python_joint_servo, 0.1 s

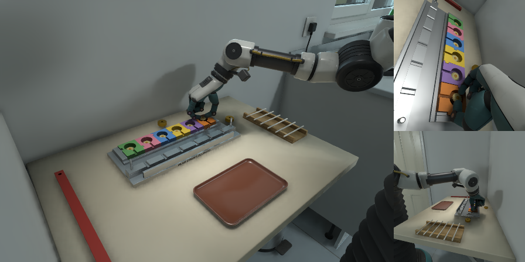R joints 27 24 67 42 -65 -37, 557 -383 27, 0 0 -100, 92 40 0, 5, tips 18 31 107, 18 59 108, 6 44 69, -10 41 61, -22 40 56. Torso joints 426. Base. Camera 508 326 425, 8 -84 -53, -99 -10 2
arm.servo_j([0.475, 0.423, 1.171, 0.737, -1.135, -0.638])
arm.gripper.move(0.005)
arm.move_thumb(0.018, 0.031, 0.107)
arm.move_index(0.018, 0.059, 0.108)
arm.move_middle(0.006, 0.044, 0.069)
arm.move_ring(-0.010, 0.041, 0.061)
arm.move_little(-0.022, 0.040, 0.056)
torso.move(0.426)
base.move(0.000, 0.000, 0.000)

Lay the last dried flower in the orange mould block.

arm.servo_j([0.476, 0.422, 1.169, 0.737, -1.134, -0.639])
arm.gripper.move(0.004)
arm.move_thumb(0.017, 0.032, 0.106)
arm.move_ring(-0.010, 0.040, 0.062)
arm.move_little(-0.021, 0.040, 0.056)
